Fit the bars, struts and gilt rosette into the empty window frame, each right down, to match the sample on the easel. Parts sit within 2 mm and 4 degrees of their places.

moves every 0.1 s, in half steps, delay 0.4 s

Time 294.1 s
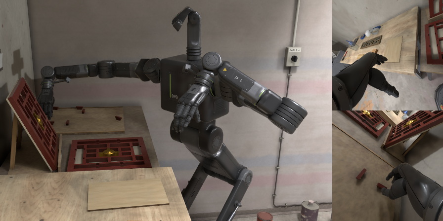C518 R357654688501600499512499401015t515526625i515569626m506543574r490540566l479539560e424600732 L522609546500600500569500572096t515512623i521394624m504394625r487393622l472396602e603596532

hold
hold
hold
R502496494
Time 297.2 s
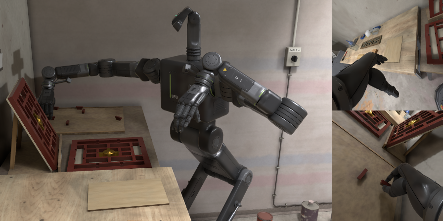C518 R360652686499600500516501401000t515535624i516557626m506544566r491541557l479540552e424598733 L522609546500600500569500572096t515512623i521394624m504394625r487393622l472396602e602596532

R616486426498444506500m500501499r500502499l500501500
R618490426498444504500
R618494426498446504500
R617496424496446504500
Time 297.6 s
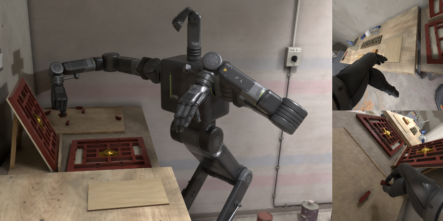C518 R380645674494600500546503411000t515535624i516557626m506544563r490541557l478541551e428591739 L522609546500600500569500572096t515512623i521394624m504394625r487393622l472396602e602596532

R616498426496446506500
R616502426496444504500
R614504428496444504500e464548441
R616508428494446504500e464556429
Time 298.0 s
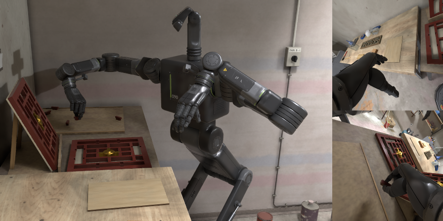C518 R402644660491600497575505434001t515535624i516557626m506545562r490543556l478542551e428592738 L522609546500600500569500572096t515512623i521394624m504394625r487393622l472396602e602596532

R614510428494446504500e463558417
R612518430494448502500
R604524434494450502500
R588530445496458502500
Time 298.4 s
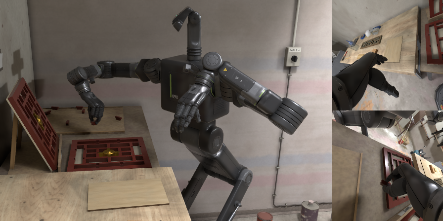C518 R425645645489599490594507466001t515535624i516557626m506545562r490543556l478542551e423600730 L522609546500600500569500572096t515512623i521394624m504394625r487393622l472396602e602596532

R557536466496472500500
R529536483498486500500
R510526496
hold
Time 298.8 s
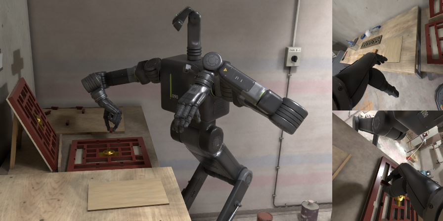C518 R446649632491598483600509500001t515535624i516557626m506545562r490543556l478542551e416612713 L522609546500600500569500572096t515512623i521394624m504394625r487393622l472396602e603596532

hold
hold
hold
hold
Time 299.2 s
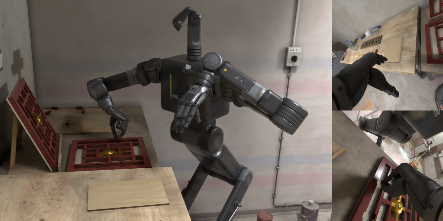C518 R451655628492598482599509509001t515535624i516557625m506545562r490543556l478542551e416619704 L522609546500600500569500572096t515512623i521394624m504394625r487393622l472396602e603596532

R498498502
R498500504
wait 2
R500498500
hold
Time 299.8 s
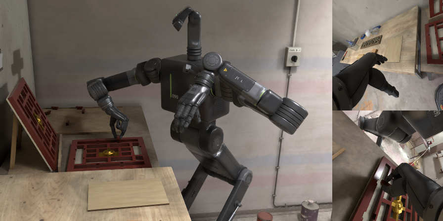C518 R451655629493598482599509509001t515535624i516557626m506545562r490543556l478542551e416619705 L522609546500600500569500572096t515512623i521394624m504394625r487393622l472396602e603596532

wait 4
R498506502496502500500
R498514504
R496514508498502502500
R498508506502502502500
R498508502512502504500
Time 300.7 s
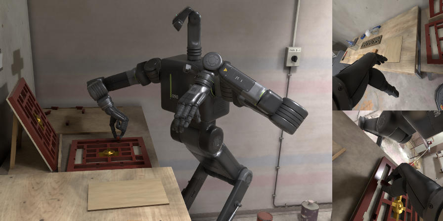C518 R451655629493598482599509509001t515535624i516557626m506545562r490543556l478542551e416618705 L522609546500600500569500572096t515512623i521394624m504394625r487393622l472396602e603596532

R500514496522502503500
R502514494524502503500
R502510496518502501500t504513496
R504502500510502502500
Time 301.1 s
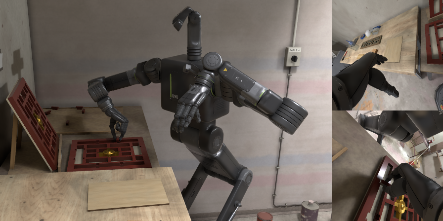C518 R451657630491598481599510507001t515535624i516557626m506545562r490543556l478542551e416618707 L522609546500600500569500572096t515512623i521394624m504394625r487393622l472396602e603596532

R506502502506500500500
R508502502504494494500
R504502502506488488500
R496502500505494482500
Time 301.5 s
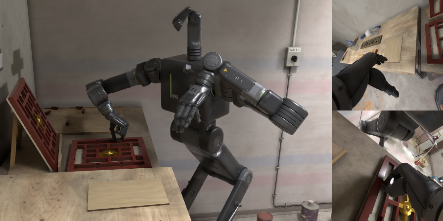C518 R451659629489599495599511508001t515535624i516556625m506545562r490543556l478542551e415621700 L522609546500600500569500572096t515512623i521394624m504394625r487393622l472396602e603596532

R492502500505502478500
R490502500503506480500
R492502500502504486500
R496504500500498492500
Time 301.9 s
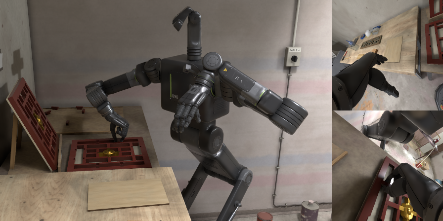C518 R452660629494600498599506512001t515534624i516556625m506545562r490543556l478542551e415622698 L522609546500600500569500572096t515512623i521394624m504394625r487393622l472396602e603596532

R500506502498494494500
R502506502498494496500
R500506500498496498500
hold
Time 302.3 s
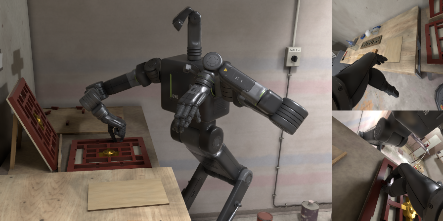C518 R451660629506600500599494510001t515535624i516557626m506545562r490543556l478542551e416623698 L522609546500600500569500572096t515512623i521394624m504394625r487393622l472396602e603596532

hold
hold
hold
R500500500t501507498i501493498
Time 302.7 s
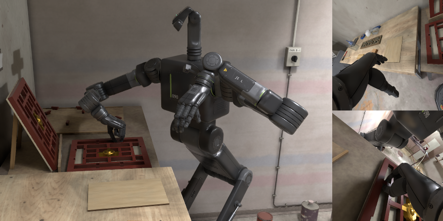C518 R451661629508600499599492513001t516535624i516557626m506545562r490543556l478542551e416624698 L522609546500600500569500572096t515512623i521394624m504394625r487393622l472396602e603596532

Rt500499500i500499500
Ri500501500
R500498500t500498500i500501500
Rt500498500i500502500
R500492502t500497500i499503500
R498474504t500492500i499509499m500499504r500498504l501498502
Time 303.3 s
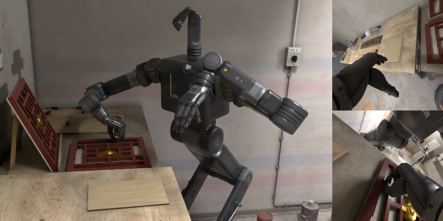C518 R451661629508600499599492514001t515535624i516558626m506545562r490543556l478542551e416624698 L522609546500600500569500572096t515512623i521394624m504394625r487393622l472396602e603596532

R490454508t500493500r500499503l500499503
R463442529500502502500m500499508r500498507l501498506
R434440554i500502500m500500505e492448556
R409450579500502502500m500500503r500500504l500500503
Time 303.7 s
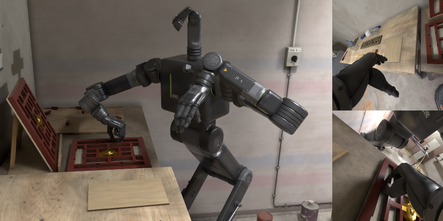C518 R451661629508600499599492513005t515532624i516560626m506545562r490543556l478542551e416624698 L522609546500600500569500572096t515512623i521394624m504394625r487393622l472396602e603596532

R395462590500502502500m500500502r500500502l500500502
R387474596502502504500m500500502r500500502l500500502
R385482596502504504500m500500502
R383490596502504504500m500500502
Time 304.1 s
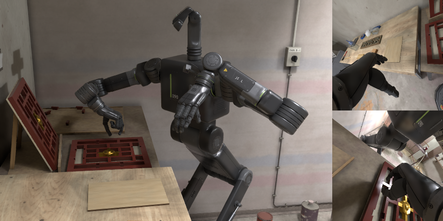C518 R445651634507600499599493513015t515526624i515568625m506544570r490541563l479539557e415618703 L522609546500600500569500572096t515512623i521394624m504394625r487393622l472396602e603596532

R383494594502502506500m500500502r500500501
R393500590502502506500m500500502e509470528
R403504581e507464522
R405508579502502504500e500454512
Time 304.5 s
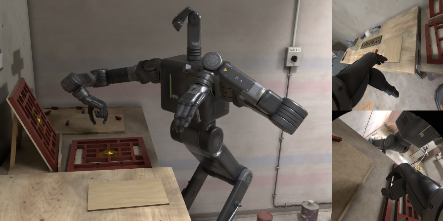C518 R424645652506600499599494511016t515525624i515569625m506544572r490541565l479540559e417608718 L522609546500600500569500572096t515512623i521394624m504394625r487393622l472396602e602596532

R403514579502502504500e496454502
R403520577502502506500e494466492
R408528573502502506500e491480484
R426536561e489494478
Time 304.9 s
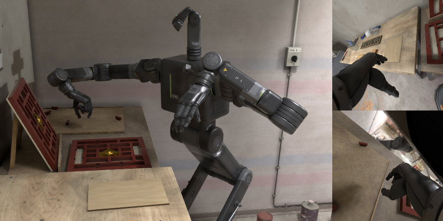C518 R403645670503600499600497509016t515525624i515569625m507543574r490541566l479540559e420601725 L522609546500600500569500572096t515512623i521394624m504394625r487393622l472396602e603596532

R453542538502500504500
R478538515
R494524502
hold
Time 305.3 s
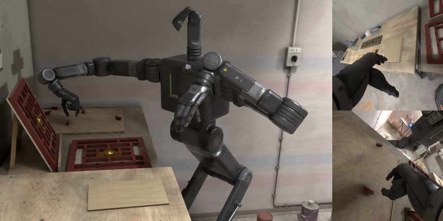C518 R384649685502600499600499507016t515525624i515569625m507543574r490541566l479540559e419595724 L522609546500600500569500572096t515512623i521394624m504394625r487393622l472396602e603596532

hold
hold
hold
hold
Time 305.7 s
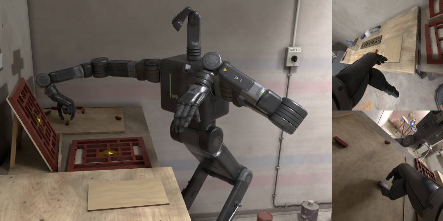C518 R378656690501600499600499507016t515525624i515569625m507543574r490541566l479540559e417596722 L522609546500600500569500572096t515512623i521394624m504394625r487393622l472396602e603596532

R502496496
hold
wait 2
R502514500t500503500i500497500
R502526500t500504500i500496500
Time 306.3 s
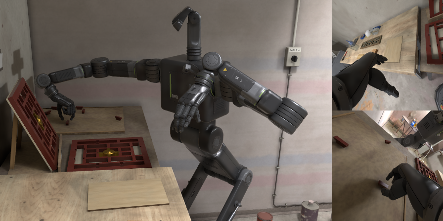C518 R378656690500600500600500507016t515525624i515569625m507543574r490541566l479540559e417596722 L522609546500600500569500572096t515512623i521394624m504394625r487393622l472396602e603596532

R502526500t500504500i500496500
R500516498t500504500i500496500
Rt500504500i500496500
R502500500i501496500
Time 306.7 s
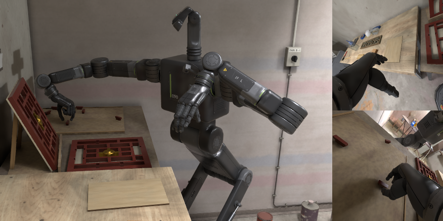C518 R378657690500600500600500507014t515527624i515567625m507543574r490541566l479540559e417596722 L522609546500600500569500572096t515512623i521394624m504394625r487393622l472396602e603596532

Rt500504500i501495500
Ri500496500
Rt500504500i500496500
Rt499500500i500499500
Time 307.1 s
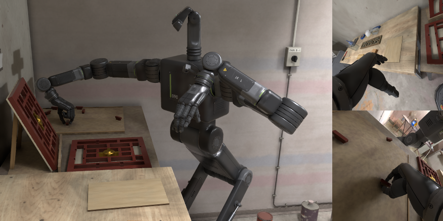C518 R378661689500600500600500507006t515532624i515562625m507543574r490541566l479540559e417597721 L522609546500600500569500572096t515512623i521394624m504394625r487393622l472396602e603596532

Rt500505498i501495498m500500499r500500499
Rt501509497i502490496m500500497r500500497l500500498
R500494498t502512496i502488496l501500497
R502486498t501512496m500500497r500500497
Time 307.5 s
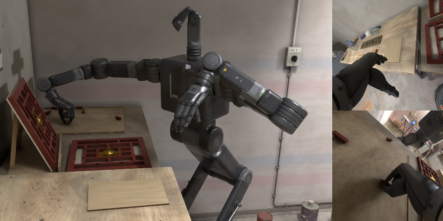C518 R378661690500600500600500507002t515534625i516559626m507543574r490541566l479540559e417597721 L522609546500600500569500572096t515512623i521394624m504394625r487393622l472396602e603596532

R502470498m500500497r500500497l501501498
R504456494500502500500m500500497r500500497l500500498
R513444464500514500500m500500497r500500497l500500498
R528442429498528502500
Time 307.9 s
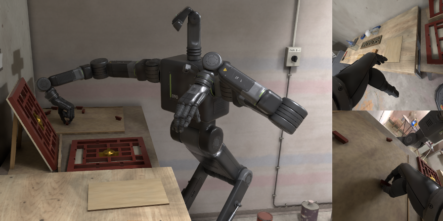C518 R378660690500600500600500507000t515535624i516557625m507543571r490541563l479540557e417597721 L522609546500600500569500572096t515512623i521394624m504394625r487393622l472396602e603596532

R538450397496542504500t502511497m500500497r500501497l500501498
R546464380494548504500
R550476372494552502500m500500497r500501498l500501498e500492500
R551482368494554504500
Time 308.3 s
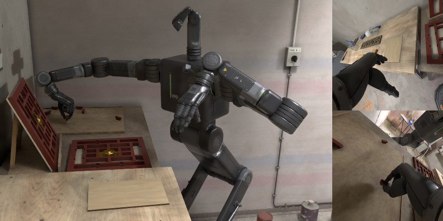C518 R379652686500600500600500501000t515535624i516557625m507544568r490540560l479540554e417596722 L522609546500600500569500572096t515512623i521394624m504394625r487393622l472396602e603596532

R551486368494554504500m500501498r499501498l500501498
R551490366492554504500
R551494366494554506500
R551496366494554506500
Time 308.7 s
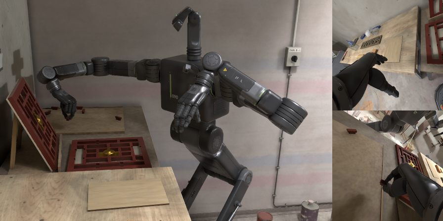C518 R388646663496600498595503470000t515535624i516557625m507544565r490541557l478541552e417594722 L522609546500600500569500572096t515512623i521394624m504394625r487393622l472396602e602596532

R551498366496554506500e482498457
R551502366496556506500e480494447
R551504364496554508500
R551508366496554508500
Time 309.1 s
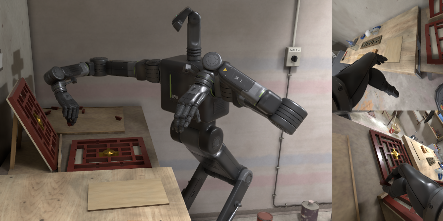C518 R397644638491600497579505439001t515535624i516557625m507545563r490542556l478542551e416594719 L522609546500600500569500572096t515512623i521394624m504394625r487393622l472396602e602596532

R551512366496554508500
R551516366498554508500
R548524376498548508500e490496380
R540530393498542508500e496500392
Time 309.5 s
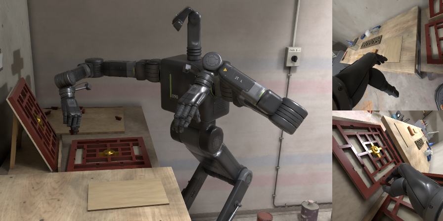C518 R407644612486599500552507415001t515535624i516557625m507545563r490542556l478542551e412594709 L522609546500600500569500572096t515512623i521394624m504394625r487393622l472396602e603596532

R526538431498528506500e501508424
R513538464498516504500
R504526490
hold
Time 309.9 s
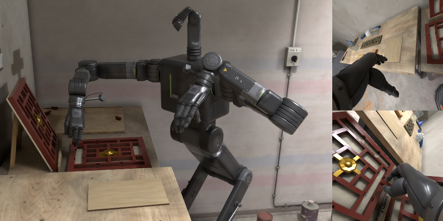C518 R416648588483598506520509402001t515535624i516557625m507545563r490542556l478542551e409593688 L522609546500600500569500572096t515512623i521394624m504394625r487393622l472396602e603596532

hold
hold
hold
hold
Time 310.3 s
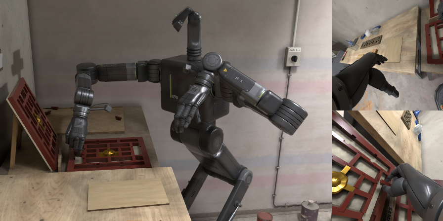C518 R418654580482598507510509401001t515535624i516557625m507545563r490542556l478542551e409595677 L522609546500600500569500572096t515512623i521394624m504394625r487393622l472396602e602596532

hold
R498500506
hold
hold
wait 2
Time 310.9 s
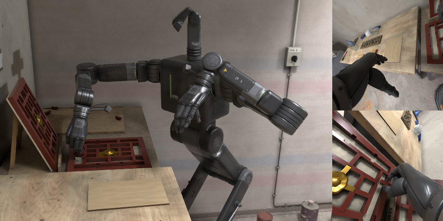C518 R418654580481598507510509401001t515535624i516557625m507545563r490542556l478542551e409595677 L522609546500600500569500572096t515512623i521394624m504394625r487393622l472396602e602596532

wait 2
R500496504
R498496506502502502500
R498504506
R500512502
R504512502
R506506502500500496500
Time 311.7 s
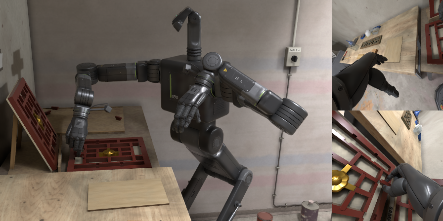C518 R418654581481598507510509401001t515535624i516557625m507545563r490542556l478542551e409596678 L522609546500600500569500572096t515512623i521394624m504394625r487393622l472396602e602596532

R502508502502502486500
R496512502503502478500
R494514502503502478500
R496510500501502482500
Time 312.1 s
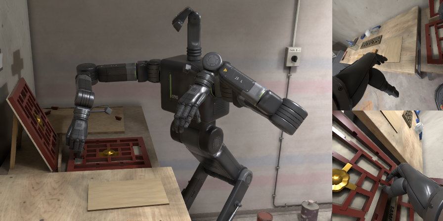C518 R418656582481598508509510401001t515535624i516557625m507545563r490542556l478542551e409596678 L522609546500600500569500572096t515512623i521394624m504394625r487393622l472396602e602596532

R500504496502502488500
R502500496500498494500
R502500496496494496500
R502500498488490496500
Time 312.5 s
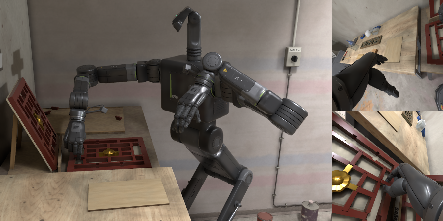C518 R418659582493599510509510401001t515536624i516557625m507545563r490542556l478542551e409598678 L522609546500600500569500572096t515512623i521394624m504394625r487393622l472396602e602596532

R500500506482494495500
R498500512478500495500
R498502512480506495500t503512496m500500499r500501500
R500502510486504498500
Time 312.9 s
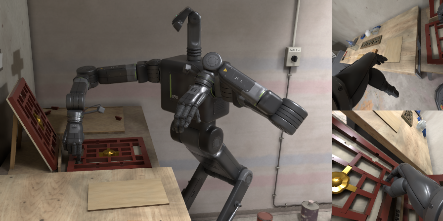C518 R418659581498600509511509401001t515535624i516557625m507545563r490542556l478542551e409599677 L522609546500600500569500572096t515512623i521394624m504394625r487393622l472396602e602596532

R500504504490498500500
R500506500494494502500
R500508500496494502500
R500506500
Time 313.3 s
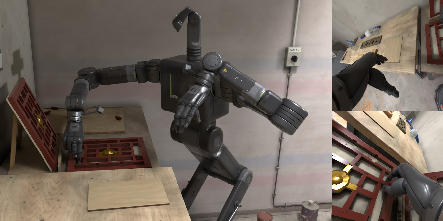C518 R418660581501600495511495401000t515536624i516558626m507545563r490543556l478542551e409602684 L522609546500600500569500572096t515512623i521394624m504394625r487393622l472396602e602596532

hold
hold
Rt501507498i501491497
R500498502t500502499i500497499
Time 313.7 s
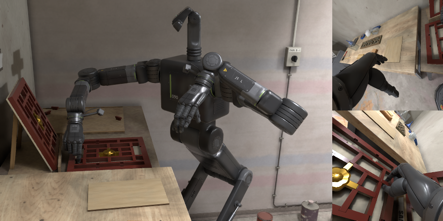C518 R418661581500600491515491401000t516536624i516558626m507545562r490543556l478542551e409604686 L522609546500600500569500572096t515512623i521394624m504394625r487393622l472396602e602596532

Rt500499500i500501500
R500496502t500499500i500501500
Rt500498500i500502500
R500492502i500502500
R500476506500502500500t500494500i499506500m500500502r500499501l500499501e498482504
R499456516500508500500t500493501i499508500r500499502
R490448546500526500500m500500505r500498506l501498505
R483454581502544500500t500496500m500497506r500499504l501499504
